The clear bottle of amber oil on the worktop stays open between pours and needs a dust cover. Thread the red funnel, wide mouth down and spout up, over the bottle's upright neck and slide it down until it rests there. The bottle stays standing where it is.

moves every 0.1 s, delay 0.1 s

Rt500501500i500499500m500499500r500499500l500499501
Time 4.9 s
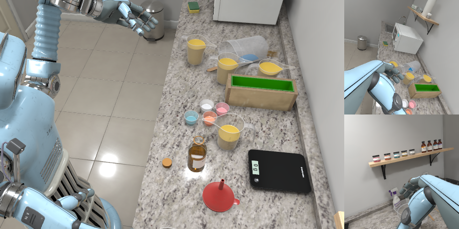C549 R466641305556566550571493430108t516523626i525655627m507655627r489656622l472656603e380664263 L480622443576553461477466409108t516477626i525345627m507345627r489344622l472344603e399613482

R503502503t500502500r500497500
R509505507t500507502i500495502m500497501r500495500l500497503
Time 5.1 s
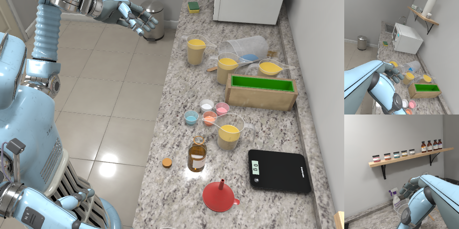C549 R466641305556566550571493430108t516523626i525655627m507655627r489656622l472656603e380664263 L480622443576553461477466409108t516477626i525345627m507345627r489344622l472344603e399613482

R517510512501500499500t500502500i500498500m500499500
R524516518502499499500t500508502i500494502m500496501r500496500
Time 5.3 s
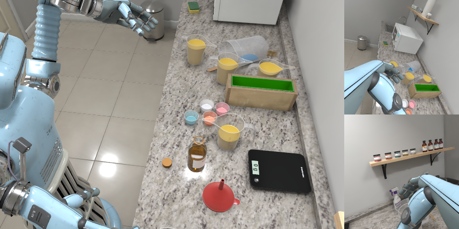C549 R469643307556566550571493430108t516527627i525652628m507653628r489652622l472654605e379662263 L480622443576553461477466409108t516477626i525345627m507345627r489344622l472344603e399613482

R528521520503499499500t500501499i500497499m500496500r500496500l500497501e507485503
R529524520503500499500t500502500i500497499m500496500e529501503
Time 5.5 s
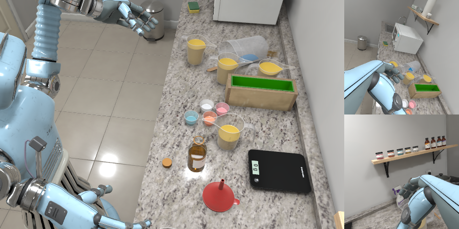C549 R475647311556565552571494430104t516530628i525649629m507651628r489650622l472652606e379658264 L480622443576553461477466409108t516477626i525345627m506345627r489344622l472344603e399613482

R532526522503500499500t500501501i500498499m500496499r500496500l500496500 L500500500
R533529524503499499500t500504499i500496499m500496499
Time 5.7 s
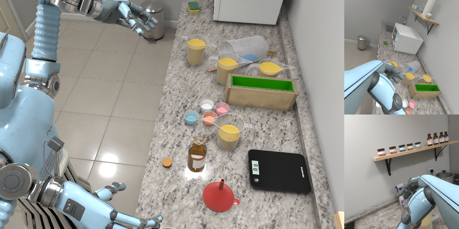C549 R481653315557563553571495430102t516530627i525648628m506649628r489647622l472650607e384658264 L480622443576553461477466409108t516477626i525345627m507345627r489344622l472344603e399613482

R532531525503499498500t500506499i500495500m500495500r500495500l500496499
R531532525i500495500m500495500
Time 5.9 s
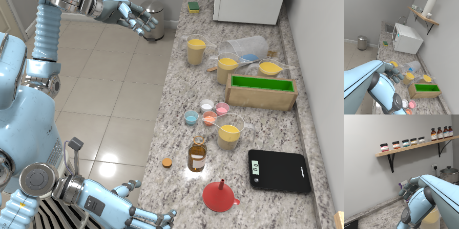C549 R489659321557562555572496430096t516533628i525645627m506646627r489645622l472647607e395663265 L480622443576553461477466409108t516477626i525345627m507345627r489344622l472344603e399613482

R531532524502499499500i500495500m500495500r500495500l500496500
R530533523503499499500i500496500m500495500l500497500
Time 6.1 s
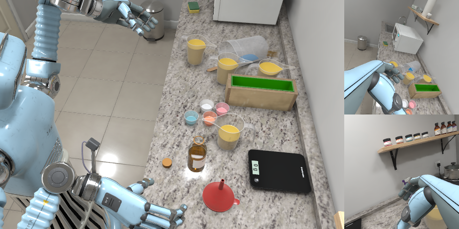C549 R496666326557560556572496431092t516534629i525642627m506643627r489642622l472645606e404669268 L480622443576553461477466409108t516477626i525345627m507345627r489344622l472344603e399613482

R529534522503500499500t500508499i500495500m500495500r500495500l500495500
R528535522503500498500t500502500i500496500m500495500
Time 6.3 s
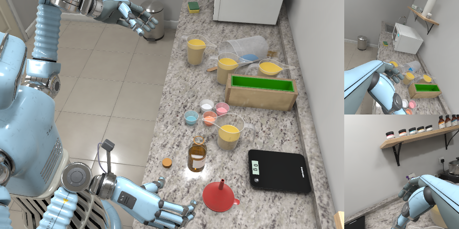C549 R503673332557559558572498431087t516536627i525639627m506639627r489639622l473642606e412676271 L480622443576553461477466409108t516477626i525345627m507345627r489344622l472344603e399613482

R528536522503499498500t500505500i500495500m500495500r500495500l500495500e521528519
R527538521503500499500t500505500m500496500e518527518
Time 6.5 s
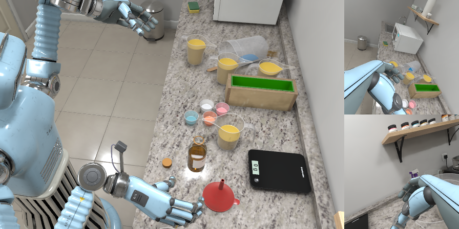C549 R509681337557557559573498431081t516539627i525636627m506636627r489637622l473639606e418682275 L480622443576553461477466409108t516477626i525345627m507345627r489344622l472344603e399613482

R526538521503500499500i500495500m500495500r500495500l500495500e516527520
R526538521503500499500t500505500e514528521
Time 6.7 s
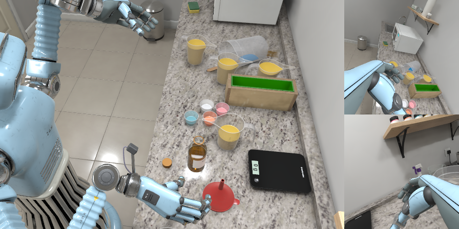C549 R515689342557555560573499432073t516544628i525633627m506633627r489634622l473636606e422688279 L480622443576553461477466409108t516477626i525345627m506345627r489344622l472344603e399613482

R524537520502500499500t500505500i500496500r500495500l500496500e512526521
R520535517i500496500m500496500e510523519
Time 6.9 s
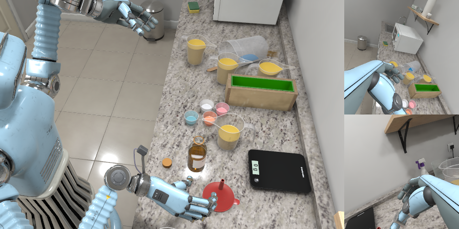C549 R520697347558554562573500432067t517547628i525631627m506631627r489631622l473633606e425694284 L480622443576553461477466409108t516477626i525345627m507345627r489344622l472344603e399613482

R516529514501500500500t500505500i500495500m500495500r500495500l500496500e507518516
R511521509i500496500m500495500l500496500
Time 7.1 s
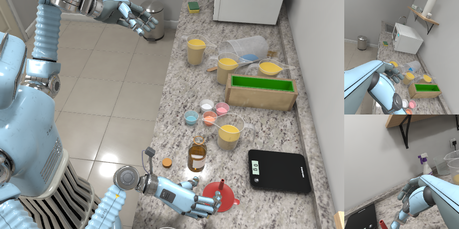C549 R525704351558553562574500432062t517550628i525628627m506629627r489628622l473631606e428699288 L480622443576553461477466409108t516477626i525345627m507345627r489344622l472344603e399613482

R506512504t500505500i500497500m500499500
R502505501t500502500m500498500
